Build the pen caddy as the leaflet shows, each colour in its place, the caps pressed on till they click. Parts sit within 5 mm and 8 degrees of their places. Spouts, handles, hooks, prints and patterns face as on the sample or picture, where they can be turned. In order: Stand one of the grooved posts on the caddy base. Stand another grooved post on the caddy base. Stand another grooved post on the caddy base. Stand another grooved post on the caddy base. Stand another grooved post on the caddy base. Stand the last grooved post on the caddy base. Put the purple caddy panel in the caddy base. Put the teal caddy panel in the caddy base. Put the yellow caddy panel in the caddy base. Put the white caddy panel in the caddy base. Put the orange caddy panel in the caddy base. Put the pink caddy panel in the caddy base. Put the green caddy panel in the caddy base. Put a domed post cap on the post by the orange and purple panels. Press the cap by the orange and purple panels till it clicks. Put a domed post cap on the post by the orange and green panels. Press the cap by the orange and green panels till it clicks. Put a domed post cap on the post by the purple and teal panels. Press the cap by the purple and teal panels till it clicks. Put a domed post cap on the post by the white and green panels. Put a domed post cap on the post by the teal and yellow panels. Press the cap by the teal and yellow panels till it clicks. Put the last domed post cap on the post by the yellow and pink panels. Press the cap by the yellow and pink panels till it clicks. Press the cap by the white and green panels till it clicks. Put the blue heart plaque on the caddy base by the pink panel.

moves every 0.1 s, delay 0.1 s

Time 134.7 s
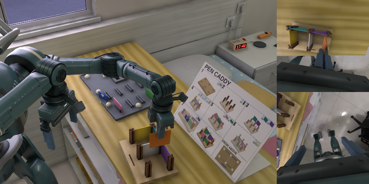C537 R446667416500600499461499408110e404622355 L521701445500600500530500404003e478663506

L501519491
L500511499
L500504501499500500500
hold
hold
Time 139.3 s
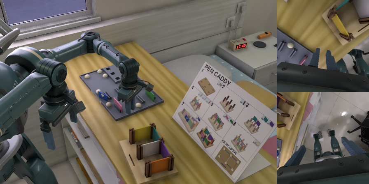C537 R446667416500600499461499408110e404623355 L493719506501600499444500417020e450669564

L480503542501518500500
L481502542501517501500
L481503541500517501500
L482507538500517500500
L485512532500515500500
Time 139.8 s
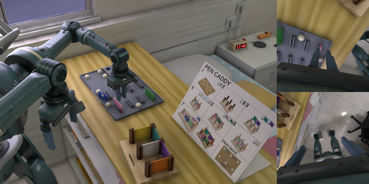C537 R446667416500600499461499408110e404623355 L483720529501600499420500440020e428662577

L491518521501509501500
L496520510
L499513503500501500500
L500504500
hold
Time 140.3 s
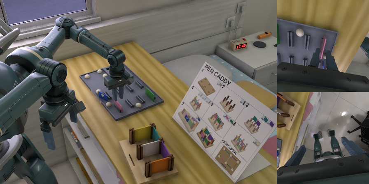C537 R446667416500600499461499408110e404623355 L480728536500600499414500449020e420659580

hold
L500510502500499500500e501504500
L499519503501498500500
L500522502
L500520501
L499512500
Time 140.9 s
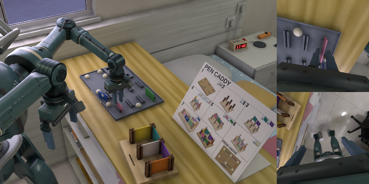C537 R446667416500600499461499408110e404623355 L480735537500600500415501448020e421660579

hold
L500500500
L500500500500500500480
hold
hold
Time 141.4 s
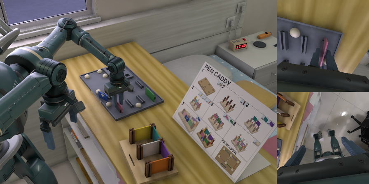C537 R446667416500600499461499408110e404623355 L480738537501600500415501448016e422660579

hold
L500498500
L500491500
L501481498
L504473489500501500500
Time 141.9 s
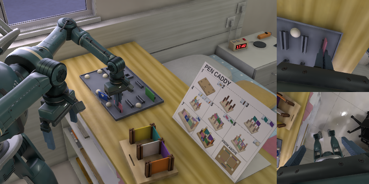C537 R446667416500600499461499408110e404623355 L480736537500600500415501448003e421660579

L507469477500502500500
L512473464500503500500
L515478454500504501500
L516480450500504501500
L516480450500504500500
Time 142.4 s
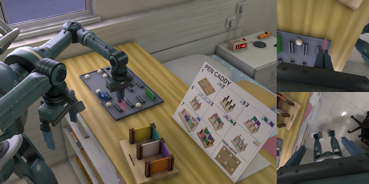C537 R446667416500600499461499408110e404623355 L484722522500600501412500452003e432664576

L515480451499505499500e544509473
L515481451499505499500e542505470
L516481450500504500500e542501466
L516481450500504500500e541500460
L516480450500504500500
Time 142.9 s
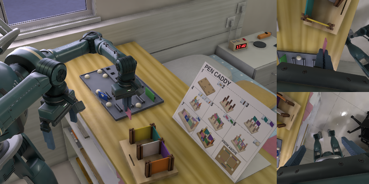C537 R446667416500600499461499408110e404623355 L492711495500600500409500459003e455668560

L515484452499504500500
L513499457499504499500
L511515465500503499500
L506522480500502500500
L502519493
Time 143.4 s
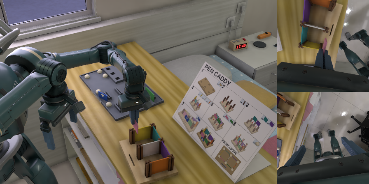C537 R446667416500600499461499408110e404623355 L499708471500600501406501466003e471669538

L500511501
L500504501
hold
hold
L500504501
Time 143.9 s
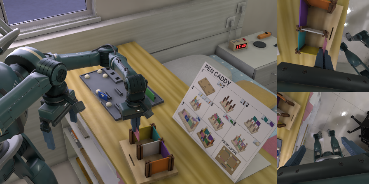C537 R446667416500600499461499408110e404623355 L499713469500600500406500467003e471671537

L501508502
L501509501
L500507500
L500506500
L500507500
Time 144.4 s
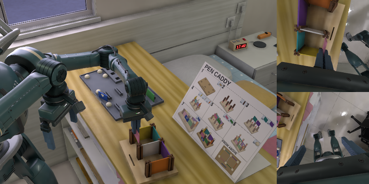C537 R446667416500600499461499408110e404623355 L500716469500600500406500467003e471673538

L500512500
L500519500
L500525500
L500527500
L500526500499500500500
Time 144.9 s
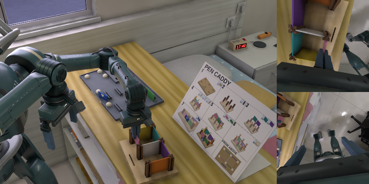C537 R446667416500600499461499408110e404623355 L500725469500600500406500467003e470676538

L500523500
L500516501
L500510500
hold
hold
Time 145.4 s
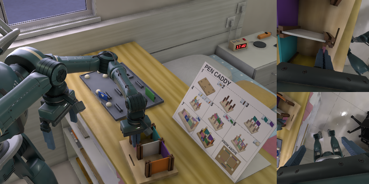C537 R446667416500600499461499408110e404623355 L500735469500600499406500466003e469680538

hold
hold
L499501500500500500513
hold
hold
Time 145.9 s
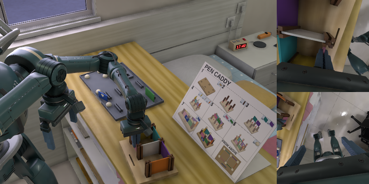C537 R446667416500600499461499408110e404623355 L500735469500600500406500466003e469680538

L500499500
L500497500
L501485500
L501471501e502486501
L501459507e500481506
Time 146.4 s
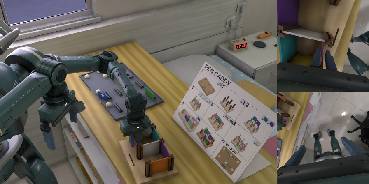C537 R446667416500600499461499408110e404623355 L500733469500600500406500467016e469679538

L503457516500499500504e497480511
L506471532500498500500e489486522
L509490547500497500500
L510501555500496500500
L510504555500496500500
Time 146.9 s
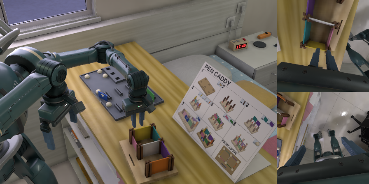C537 R446667416500600499461499408110e404623354 L502717482501600499407500464020e465671548

L510505554501497500500
L510505554501497500500
L509505554500496500500
L509505555500496500500
L510505555500497500500
